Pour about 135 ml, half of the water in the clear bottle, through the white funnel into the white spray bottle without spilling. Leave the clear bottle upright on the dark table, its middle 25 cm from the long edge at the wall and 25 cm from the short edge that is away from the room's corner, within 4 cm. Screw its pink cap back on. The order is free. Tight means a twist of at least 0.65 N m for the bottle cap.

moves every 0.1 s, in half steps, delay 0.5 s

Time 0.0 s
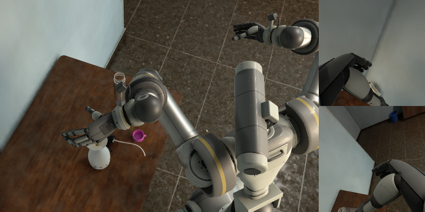C560 R581747470409541505524542588080t513490603i518589604m503590605r489590602l476588586e675762474 L458730369424551541550505586081t513510603i518411604m503410605r489410602l476412586e507765427

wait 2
Li501500500r500509501l500502501
L500500500m501500500r500536496l502520506
Li502500500m502500500r502554473l505545497
Lr502544457l506552473
Lr502521462l504533460
hold
Ll500500488
Lr500500498l500500496
Lr500500498
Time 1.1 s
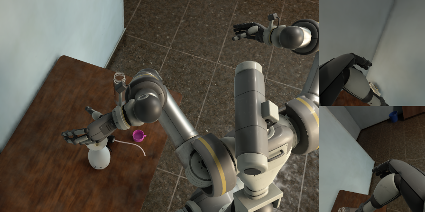C560 R581747470409541505524542588080t513490603i518589604m503590605r489590602l476588586e675762474 L458730369424551541550505586081t513510603i519411604m505410605r490457588l480446589e507765427

Ri501500500r500491501l500498501
Rm501500500r500464495l502480506
Ri502500500m502500500r502446473l505455497 Lr500500499l500499499
Rr502456456l506448473
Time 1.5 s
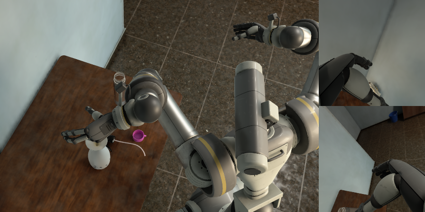C560 R581747470409541505524542588080t513490603i518589604m503590605r489590602l476588586e675762474 L458730369424551541550505586081t513511603i520411604m505410605r491467558l482468551e507765427

Rl503468461 Lr500499499
Rl502489470
Rl500500486 Lr500499499
Ri500499501r500501495l501500495 Li500502501
R494502497500496498500t500503501i500494501m500496500r500501496 L495504509498500500500t500496501i500506501m500504500
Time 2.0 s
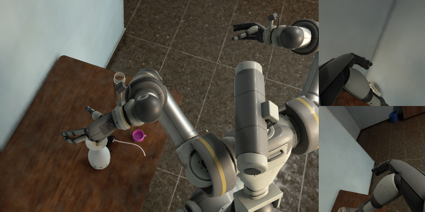C560 R581747470409541505524542588080t513490603i520589604m505590605r491536578l481543583e675762474 L458730369424551541550505586081t513511603i520411604m505410605r491467557l482467550e507765427

R481506492500488496500t500505501i500493501m500495500 L488510523492500503500t500495501i500507501m500505500
R463512485497478494500i500496500m500495500 L476522546484500505500t500496501i500505500m500505500e505570512
R444518477497468490500t500504501i500501499m500495500 L466536569479500508500t500495500i500502500m500505500e492612501
R429524466499458488500t500504500i500503498 L461546584475504510500t500492501i500502500m500503500e482638484
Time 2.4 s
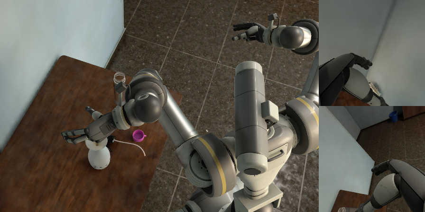C560 R581747470409541505524542588080t513489603i520589604m505590605r491533558l482532552e675762474 L458730369424551541550505586081t513511603i520411604m505410605r492466556l482467550e507765427

R422524457499452488500t500503500i500504498 L460554586475506510500t500482501i500508501m500508500r500500498l501500499e476644460
R419526449497448490500i501504498 L466558585475510512500t500498500i500501500m500501500r500500499l501500500e483640445
R414528442497444492500i501503498 L472562585475514514500t500505499i500498500r500500501e481636425
R414532440498442496500t500504500i501506498m500498500 L478566588473518516500r500500501e493624424
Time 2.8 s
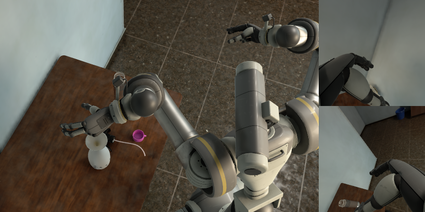C560 R574750466412546490512542590074t513494604i519579607m505584605r491534556l482533550e669763477 L454735379422552536550516585075t513505604i520419605m505416605r492466556l482467550e507781428

R416532437498444500500t500511501i500502499m500494500r500500498l500500498 L484568588474524518500e519606440
R422530439498448502500t500499500i500505498m501500500r500501500l500500499 L496562587476530520500e536590451
R428528438498452504500i500503498m500502500r500501500 L506556586476532520500e536578451
R441524449498462504500i500503498m500503500r500500501l500500501 L516552585476536520500
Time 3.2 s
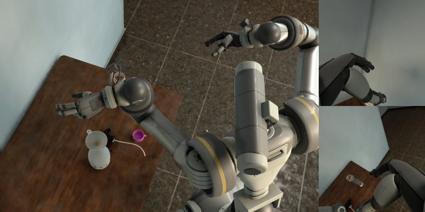C560 R556756454427552457479544588070t513498604i520579607m505582605r491534556l482533550e652766482 L446747398420551531553537576065t513498605i520421606m505420605r492466555l482467549e503812416

R461518465498474504500i500503499 L526550584478542520500
R480508482500486504500i500503498 L540548583478546520500
R493502493i501503498 L551548578476548518500
Rt500506501i500505499m500497500r500500499 L557552573475550514500e506536429
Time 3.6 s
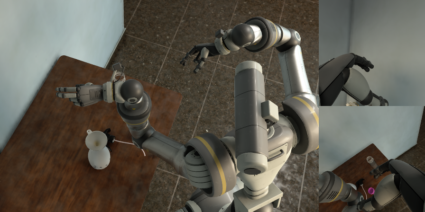C560 R539763439450551430446544572067t513500605i520580607m506580605r491534555l482533549e634773483 L444761418420546538559559555071t513503604i520419606m505419605r492466556l483467550e508833403

Rt500515501i500501500m500493500r500500498l500500498 L562556567477550512500e497530428
Rt501522500i500496500m500490499r500500497l501500498 L565562554477548508500e498526430
Rt500494499i500504499m500503500r500500501l500500501 L564566544476546504500e496518432
Ri500503498 L563570532478544500500e494512430
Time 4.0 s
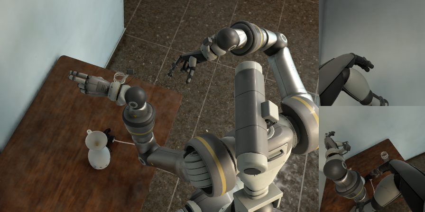C560 R533765433458550424436543564070t513498605i519579607m505581605r492534556l482533550e627776483 L453772437429543556562575521071t513503604i520419606m505419605r492466556l483467550e514845391

Rt499490499i500498498m500502500l500500501 L564576520477542494500
Rt500496499i500497499m500501500 L563584506475538488500
Rt500497500i500501500m500502500 L558590495474536484500
L551592481474530480500
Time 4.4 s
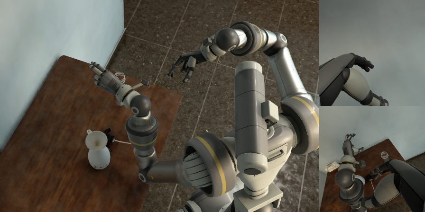C560 R533765434458550424436543564051t513513605i520579607m505574605r492534554l482533549e627776483 L468786450450550570558580484071t513503604i520419606m505419605r492466556l483467550e514851376

L543594470474524474500
L535592461475518470500
L526588451475510468500
L519584442475502466500
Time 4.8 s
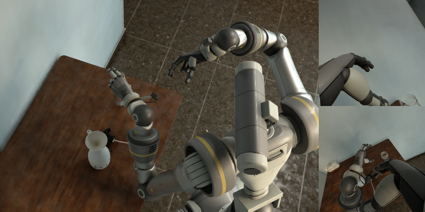C560 R533765434458550424436543564067t513500605i519579605m505579605r492534556l482533550e627776483 L483805452476566571554570453071t513503604i520419606m505419605r492466556l483467550e513853359

L512580435475498464500
L508574429472492462500
L503570425472486462500
L502558434477486468500
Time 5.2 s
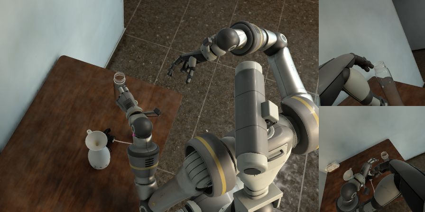C560 R533765434458550424436543564071t513497605i519581606m505581605r492534556l482533550e627776483 L492826443501581558559546434071t513503604i520419606m505419605r492466556l483467550e516853343

L500538452484488477500
L500520474491492487500
L499508492
L500502500498500500500
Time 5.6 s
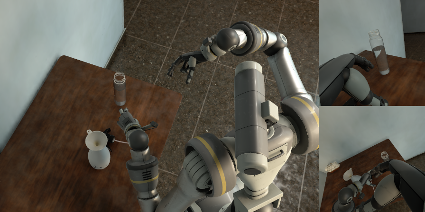C560 R533765434458550424436543564071t513497605i519581606m505581605r492534556l482533550e627776483 L494843427522588542572514432071t513503604i520419606m505419605r492466556l483467550e522852330

L500500500
hold
L502504502
L504514504
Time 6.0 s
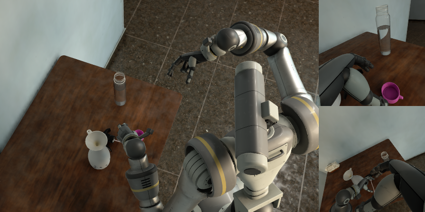C560 R533765434458550424436543564071t513497605i519581606m505581605r492534556l482533550e627776483 L495849420531588537577500436071t513503604i520419606m505419605r492466556l483467550e525851326

L511530505
L515544511
L515550515
L515550515
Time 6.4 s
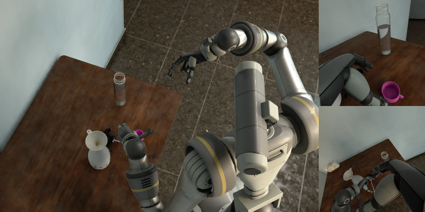C560 R533765434458550424436543564071t513497605i519581606m505581605r492534556l482533550e627776483 L495849420530588536577500436071t513503604i520419606m505419605r492466556l483467550e525851326

L513542513
L509534511
L505524508
L504516504
